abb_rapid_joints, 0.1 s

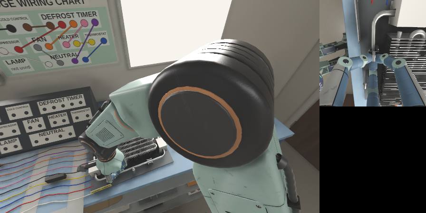R joints -39 19 113 -10 39 72, 329 282 48, 2 1 -100, 91 -42 1, 0, tips 0 -8 145, 6 7 146, -5 4 145. Torso joints 210. Base. Camera 55 185 632, 69 -22 -69, -30 -95 0
MoveAbsJ [-39.2,19.1,112.7,-10.2,39.5,71.6], vmax, fine, tool0;
g_MoveTo 0.0;
Set_thumb [0.0,-8.4,144.9];
Set_index [6.0,7.2,145.8];
Set_middle [-4.9,3.6,145.3];
Set_torso [209.6];
Set_base [0.0,0.0,0.0];

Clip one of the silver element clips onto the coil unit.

MoveAbsJ [-39.2,18.9,112.1,-9.6,41.2,71.3], vmax, fine, tool0;
Set_thumb [0.0,0.1,140.6];
Set_index [-6.5,-3.6,137.1];
Set_middle [5.8,-2.9,137.6];
Set_base [-0.1,-0.1,0.0];
